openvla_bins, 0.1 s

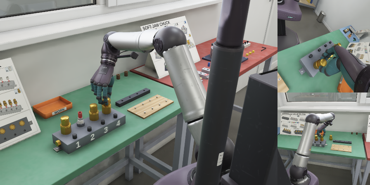R -129 29 1159, -2 90 44, -33 41 -85, 23, tips 14 27 124, 24 65 125, 6 66 125, -10 40 65, -22 39 58. Base. Camera 644, 2 -90 -44

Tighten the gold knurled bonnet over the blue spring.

128 128 128 127 165 147 19 128 128 128 128 127 128 129 127 128 128 128 127 128 128 127 128 128 128
